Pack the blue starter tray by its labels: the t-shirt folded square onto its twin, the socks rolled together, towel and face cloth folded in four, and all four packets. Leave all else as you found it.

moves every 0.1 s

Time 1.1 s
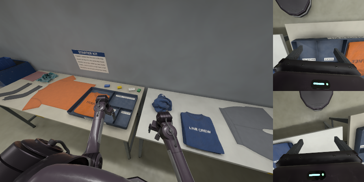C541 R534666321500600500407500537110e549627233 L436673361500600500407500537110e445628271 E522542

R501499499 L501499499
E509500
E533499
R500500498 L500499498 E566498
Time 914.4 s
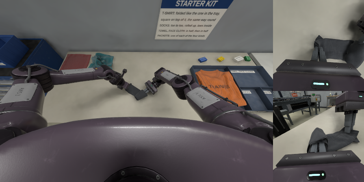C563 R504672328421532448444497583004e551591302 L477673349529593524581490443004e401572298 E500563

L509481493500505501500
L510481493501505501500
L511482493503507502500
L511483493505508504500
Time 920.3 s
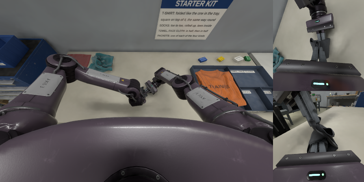C563 R504672328421532448444497583004e551591302 L505657327516580558540548422004e425570310 E500563

L503502495503501501500
L502502496503501501500
L502502496502501502500
L503502496502501502500
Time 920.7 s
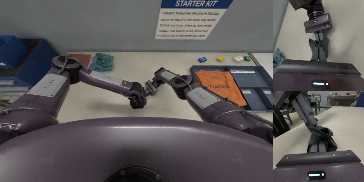C563 R504672328421532448444497583004e551591302 L507658326515578560538552423004e428572310 E500563

L503502495503501501500
L502503495503501501500
L502503496502501501500
L502502496502501501500
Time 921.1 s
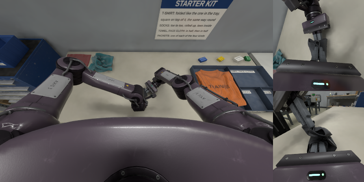C563 R504672328421532448444497583004e551591302 L507659325515577563536555425004e431573309 E500563

L502502496503501501500
L502503496503501501500
L502503496503501501500
L502503496502500501500
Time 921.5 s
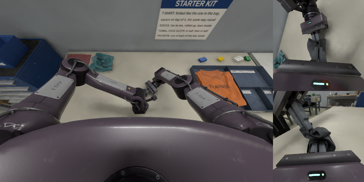C563 R504672328421532448444497583004e551591302 L509661323514574566534559427004e433575309 E500563

L502503496502500501500
L502503496502501501500
L501503496503501501500
L501503497503500501500
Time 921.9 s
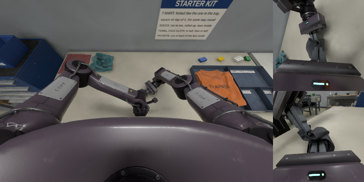C563 R504672328421532448444497583004e551591302 L509663322514572568533561428004e436577309 E500563

L502503496502500501500
L502503496502501501500
L501503496502501501500
hold
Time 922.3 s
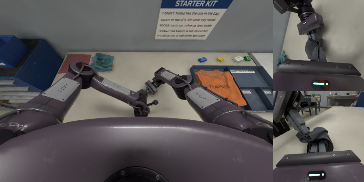C563 R504672328421532448444497583004e551591302 L510664321513570570531564430004e438579308 E500563

hold
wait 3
L499500499
hold
hold
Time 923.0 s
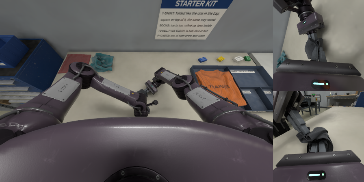C563 R504672328421532448444497583004e551591302 L510665321513570570531564430004e438578308 E500563

hold
L500499499501500501500
L501500498
L502502496501500500500
L502503495502500500500
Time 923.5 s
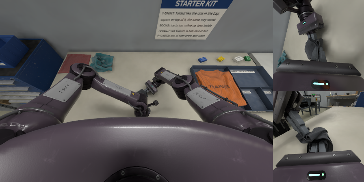C563 R504672328421532448444497583004e551591302 L510665321512570571531565431004e439580307 E500563

L502503495502500501500
L501502495
L501502496501500501500
L502503496502500501500
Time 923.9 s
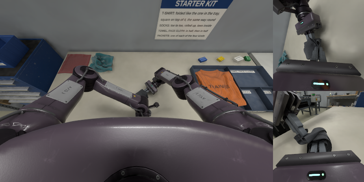C563 R504672328421532448444497583004e551591302 L511666319512568572530567432004e441582306 E500563

L502502496
L501501496501501500500
hold
hold
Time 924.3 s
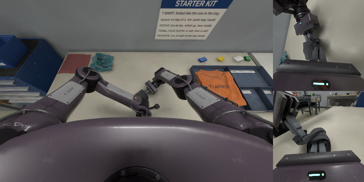C563 R504672328421532448444497583004e551591302 L512667318512567573529568433004e442583306 E500563

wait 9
L500500499500500500510
L500500499500500500507
hold
hold
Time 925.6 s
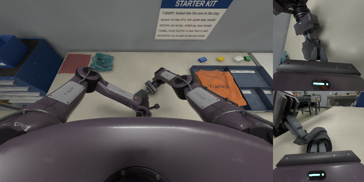C563 R504672328421532448444497583004e551591302 L512668318512567573529568433011e442583306 E500563

hold
hold
L499498498500500500513
L499496496
L498494494
